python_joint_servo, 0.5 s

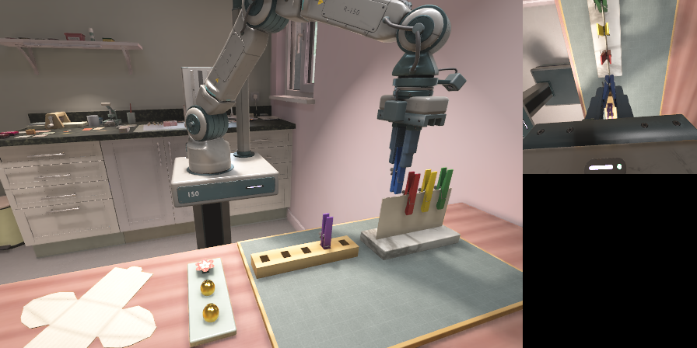R joints -38 35 -4 77 2 68 123, 536 342 221, 0 0 -100, 100 1 0, 17. Torso joints 538. Base. Camera 925 -54 363, -91 25 -33, 27 96 -1
arm.servo_j([-0.661, 0.606, -0.063, 1.347, 0.042, 1.190, 2.151])
arm.gripper.move(0.017)
torso.move(0.538)
base.move(0.000, 0.000, 0.000)

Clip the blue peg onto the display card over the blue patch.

arm.servo_j([-0.660, 0.620, -0.064, 1.407, 0.045, 1.116, 2.145])
arm.gripper.move(0.016)
